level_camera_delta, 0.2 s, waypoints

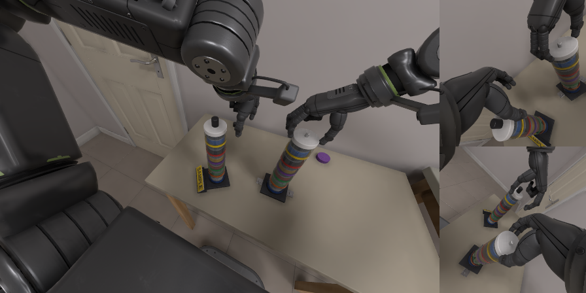R 194 230 233, 0 100 0, -90 0 44, 52, tips 13 7 104, 21 71 105, 5 72 105, -8 36 47, -18 35 42. L 56 216 261, 0 100 0, -44 0 -90, 54, tips 12 -6 105, 20 -72 105, 5 -73 105, -8 -34 55, -18 -32 50. Base. Camera 489, 0 75 66, 100 0 0

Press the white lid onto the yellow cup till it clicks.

R499498499500500500503t500499500i500502500m500502500r500500500l500500500 L500500500500500500499t500500500i500500500m500500500r500500500l500500500 B500500500
